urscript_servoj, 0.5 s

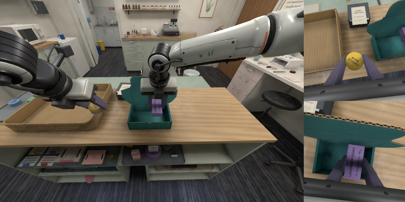R joints 119 12 -116 92 -76 67 -107, 511 -23 101, 26 1 -96, 2 -100 0, 47. L joints 127 59 -108 133 -96 78 -107, 441 219 169, 50 -1 -87, -1 -100 0, 52. Torso joints 329. Base. Head 0 41. Camera 154 0 446, 75 0 -66, 0 -100 0
servoj([2.0721, 0.2084, -2.0201, 1.6070, -1.3334, 1.1662, -1.8634]) # right
rq_move(161) # right
servoj([2.2127, 1.0352, -1.8806, 2.3195, -1.6676, 1.3697, -1.8633]) # left
rq_move(151) # left
set_torso([0.329])
set_base([0.000, 0.000, 0.0000])
set_head([0.0014, 0.7203])

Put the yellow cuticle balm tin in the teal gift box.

servoj([1.9956, 0.1875, -2.0949, 1.6277, -1.4210, 1.0648, -1.8091]) # right
rq_move(173) # right
servoj([2.2125, 1.0352, -1.8810, 2.3208, -1.6687, 1.3694, -1.8619]) # left
rq_move(167) # left
set_base([0.000, 0.000, 0.0003])
set_head([0.0028, 0.7205])
